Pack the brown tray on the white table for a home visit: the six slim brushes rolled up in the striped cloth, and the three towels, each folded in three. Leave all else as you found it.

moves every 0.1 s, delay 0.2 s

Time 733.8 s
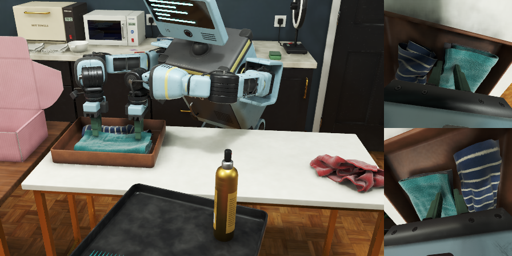C525 R415658572500600494511506599027e399613650 L455657568499600494489494401027e529603546

R500489505 L501489506
R500486504499500500500 L501486505499500500500
R501483503498500500500 L500483503498500500500
R501481502497500500500 L500480502497500500500
R500478502497500501500 L500478501497500500500
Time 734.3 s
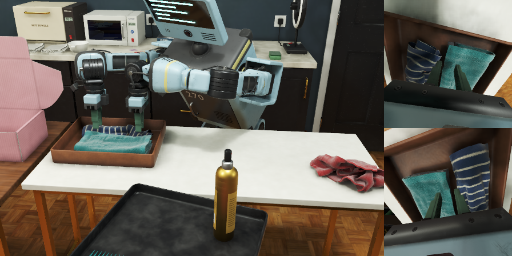C525 R416651575499600492511508599030e398611652 L456650570499600493489492401030e529599548

R500477502498500501500 L500477501497500501500e501485505
R500478501498500500500 L500478501e500484506
R500482501498500500500 L500482501498500500500
R500487501498500500500 L500487501498500500500
R500494500 L500494501
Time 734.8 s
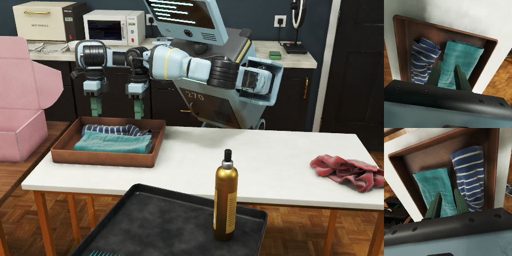C525 R416639575499599487511513599030e398606654 L456639571498599488489488401030e529592550

L500498500
hold
hold
hold
B499503505
B497508513
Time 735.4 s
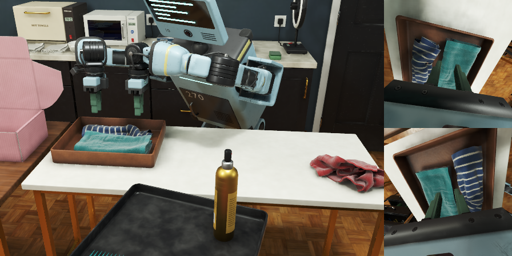C525 R416637576499599486511514598030e398605655 L456636571498599486489486402030e529590551

B495514522
B493519530
B491524538
B489528544
R501499500 B488531549
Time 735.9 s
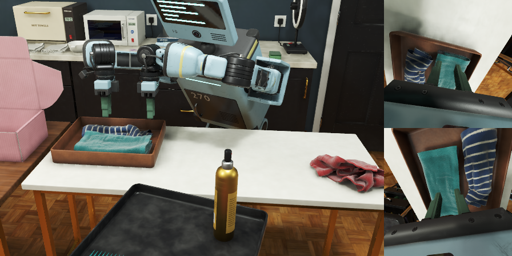C525 R430637565500599486504514599030e405605645 L470636564499599486496486401030e541590550

B487533553
B487535556
B486535558
B486535557
B486534555
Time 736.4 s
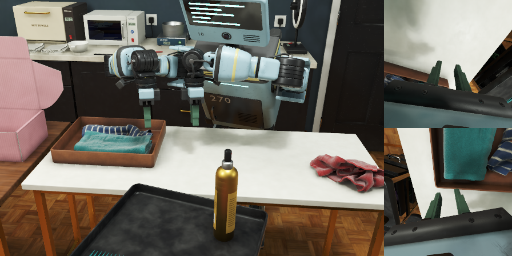C525 R471637542502599487484514598030e430605617 L511636549502599486515486402030e582590549

B488532551
B489528546
B490525540
B492521533
B495516526
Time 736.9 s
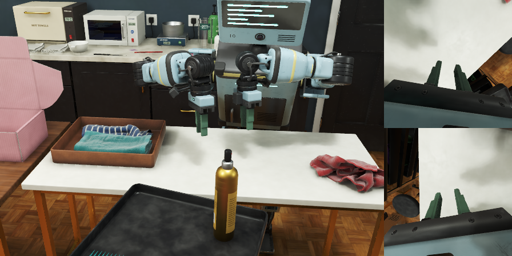C525 R515637528505599487466514593030e461605593 L553636542504599487534486407030e624590556

B497510517
B498504508
hold
hold
hold
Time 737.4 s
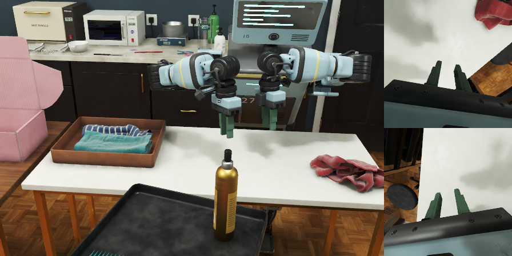C525 R532637526506599488459514590030e476605584 L568636542505599487540486410030e641590562

hold
hold
hold
R499500502500501500500 L504499499
R499499504499502500500 L509499498501500501503
R498498507499504500500 L515498497501501503500
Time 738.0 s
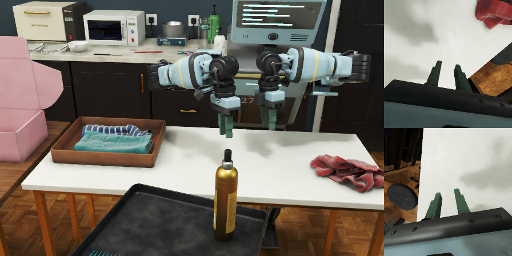C525 R531637526506599487459514590030e475605585 L568636542506599487540486410030e640590562

R496497511499506500503 L521497495501501504500
R495496515499508499500 L528495493502501504500
R494496517498509499500 L533494492502501505503
R494496518498510500500 L537494491502501506500e543504505
R494496519498511500503 L539494491502501506500
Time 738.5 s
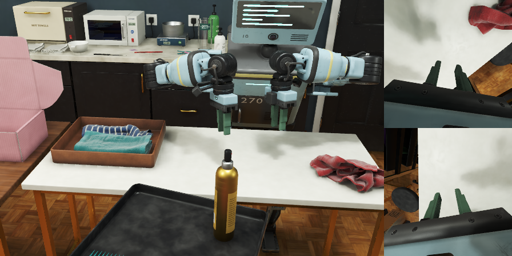C525 R530636530505599485468516593033e472605587 L577635540500599489540490409033e652592562

R493495520498511500500 L540494490503501506500
R492495520498510499500 L540494490503501506505
R493495520498510499500 L540493491502502506500
R493496520498511500503 L539493491502502506500e534507513
R493496520498511500500 L539494491503501506500e531505514
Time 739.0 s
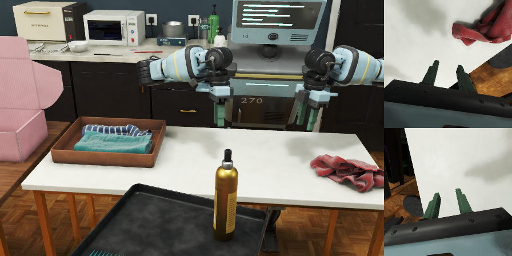C525 R526633541502598480487521597036e465604594 L598631534489599494539499408041e674596565

R494496519498510499500 L538494491503500506503
R494496517499509499500 L535496491503499507500
R494496515499507500500 L532499491504497507500
R496496511499505500500 L529502491505494507500
R496497508499504500503 L525504492506492508500
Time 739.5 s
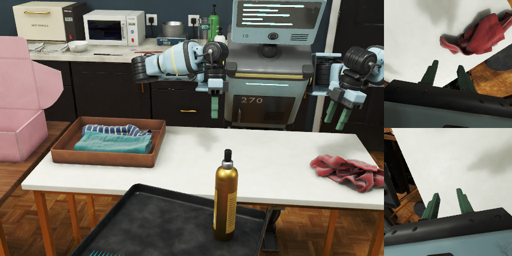C525 R522631551499597475506525597039e459603600 L618628529476597499537508407044e691600572

R497497506e497494506 L521507492506490508500
R498497504e499494504 L517508492507488509500
R498497503e500499501 L516510492508487509500
R498498502e499501501 L516510492508487509500
R498499502e499499502 L516510492507487509500
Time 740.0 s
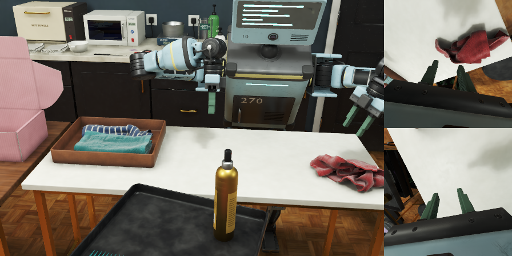C525 R521629555497596474511526596042e457601603 L631630525462592504549524416044e699607577

R498498503 L516509493507488509500
R498497503 L516509492507488509500
R497498503 L516510492508487509500
R498498503 L516509491508487509500
R498497503 L516509491508487509500e508505508
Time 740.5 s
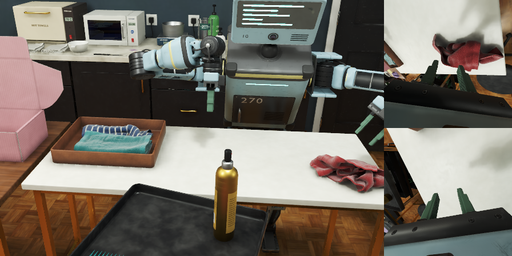C525 R519628557497597474511526596042e456601604 L639635520445584506561545434044e705612581

R498497502 L516509491507487509500
R498498502500500500503 L517509492507487509500
R498498502 L517510492508487509500
R498498503 L517509491508487509500
R498498503 L516508491507488509500
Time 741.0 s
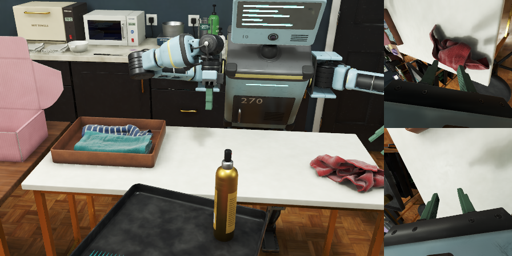C525 R518626558497597474511526596045e455601605 L648640515431572503565564458044e710617586

R498498502 L515508491506489508500
R498498502 L513507493506490507500
R498498502 L510506494505492506500
L507504496503495504500
L504502497502497502500
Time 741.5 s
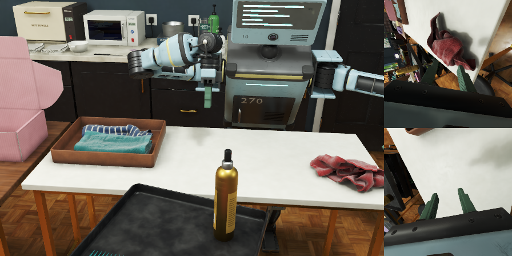C525 R517625560497597474511526596045e455600606 L656645510421561495560578482044e712621589

L502501499501498501500
hold
hold
hold
L499501499500500501500
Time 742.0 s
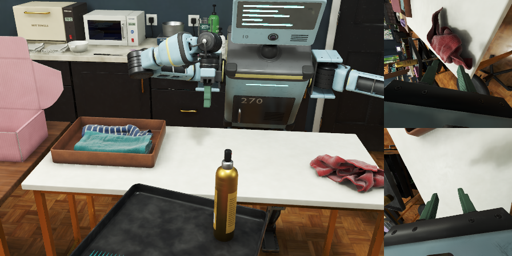C525 R517625560497597474511526596045e454600606 L659646509418557493558581488044e713622590

L498501497501500503500
L497502495503500505500
L496503494503500506500
L496504494503500507500
L496504494504500508497
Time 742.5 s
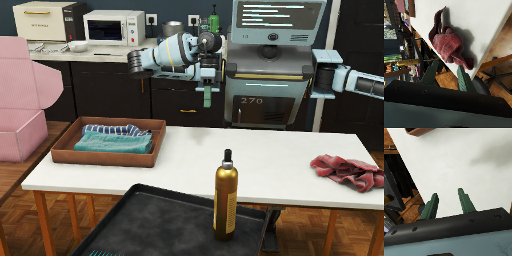C525 R517625560497597474511526596045e454600606 L658647508415553494553584490044e712623588

L495504493504500508500
L495504492504500508500
L495503493504500508500
L495504494504501507500
L494505495503501506500
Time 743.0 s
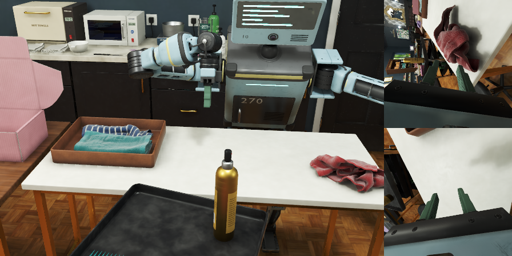C525 R517625560497597474511526596045e454600606 L655648504409541498541591497041e707627583

L492505497502500505500e493511495
L491505499501500503500e495513497
L491505500500501502500
L491505500500501502500
L491504500500501502500
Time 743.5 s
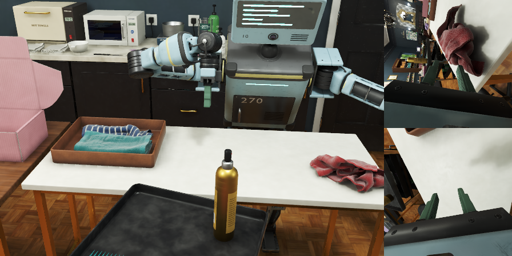C525 R517625560497597474511526596045e454600606 L651651502405532501532595500041e702632579

L492503500500500502500e498508500
L495502500e499508501
hold
hold
L500500500
